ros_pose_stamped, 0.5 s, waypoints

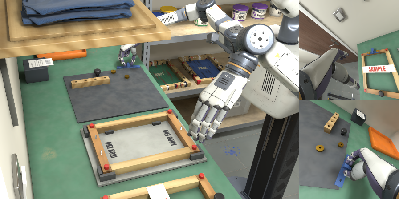R 310 -739 31, 3 13 -99, 92 -39 -3, 22, tips 15 28 125, 24 65 126, 6 65 125, -10 40 66, -21 39 60. L 611 254 412, 0 0 -100, -97 -24 0, 96, tips 15 12 123, 21 -106 124, 4 -106 125, -13 -107 122, -28 -104 102. Base. Camera 1096 750 924, -44 -70 -56, -86 50 5
right_pose: {position: {x: 0.3101, y: -0.7388, z: 0.0306}, orientation: {x: -0.832, y: -0.550, z: -0.048, w: 0.046}}
right_gripper: {position: 0.0223}
right_thumb: {thumb_x: 0.0153, thumb_y: 0.0280, thumb_z: 0.1246}
right_index: {index_x: 0.0239, index_y: 0.0652, index_z: 0.1257}
right_middle: {middle_x: 0.0062, middle_y: 0.0654, middle_z: 0.1253}
right_ring: {ring_x: -0.0099, ring_y: 0.0403, ring_z: 0.0662}
right_little: {little_x: -0.0215, little_y: 0.0391, little_z: 0.0595}
left_pose: {position: {x: 0.6115, y: 0.2541, z: 0.4117}, orientation: {x: 0.786, y: -0.618, z: 0.001, w: 0.000}}
left_gripper: {position: 0.0960}
left_thumb: {thumb_x: 0.0151, thumb_y: 0.0120, thumb_z: 0.1231}
left_index: {index_x: 0.0211, index_y: -0.1057, index_z: 0.1242}
left_middle: {middle_x: 0.0040, middle_y: -0.1062, middle_z: 0.1253}
left_ring: {ring_x: -0.0125, ring_y: -0.1069, ring_z: 0.1215}
left_little: {little_x: -0.0281, little_y: -0.1044, little_z: 0.1022}
base: {forward: 0.0000, left: 0.0000, turn_left: 0.000}

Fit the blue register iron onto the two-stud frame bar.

right_pose: {position: {x: 0.3100, y: -0.7381, z: 0.0269}, orientation: {x: -0.833, y: -0.550, z: -0.048, w: 0.046}}
right_gripper: {position: 0.0110}
right_thumb: {thumb_x: 0.0153, thumb_y: 0.0340, thumb_z: 0.1246}
right_index: {index_x: 0.0239, index_y: 0.0592, index_z: 0.1257}
right_middle: {middle_x: 0.0062, middle_y: 0.0604, middle_z: 0.1253}
right_ring: {ring_x: -0.0099, ring_y: 0.0403, ring_z: 0.0665}
right_little: {little_x: -0.0212, little_y: 0.0394, little_z: 0.0594}
left_pose: {position: {x: 0.6115, y: 0.2546, z: 0.4116}, orientation: {x: 0.786, y: -0.618, z: 0.001, w: 0.000}}
